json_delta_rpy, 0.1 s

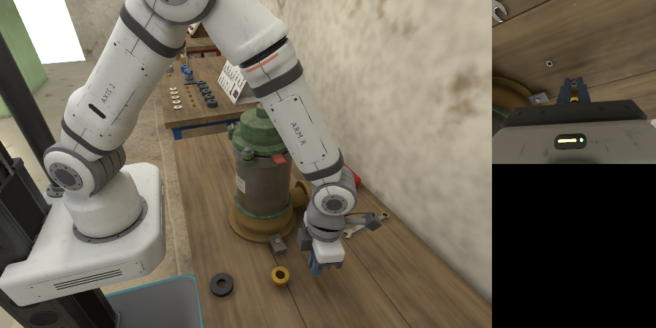R 488 -222 62, 0 1 -100, -19 -98 -1, 12. Base. Camera 260 -515 582, 21 79 -58, 96 -26 -2

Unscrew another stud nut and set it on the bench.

{"arm": {"position": {"x": 0.4, "y": 0.4, "z": -9.7}, "rotation": {"roll": -0.4, "pitch": 0.0, "yaw": -3.5}, "grip": 0.00}}
